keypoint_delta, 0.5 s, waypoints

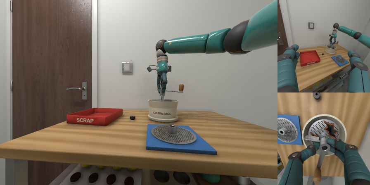R 128 -10 499, 0 100 0, 1 0 100, 17, tips 0 -17 144, 12 16 146, -12 18 146. L -308 -177 145, 59 7 81, 81 -8 -58, 126, tips 0 75 145, 12 -74 147, -12 -74 147. Base. Head -25 0. Camera 141, 0 0 100, 100 0 0

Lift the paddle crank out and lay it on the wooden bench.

R499448500500499516500499485t500531483i500475488m500473487 L500500500 B500500500 E500500
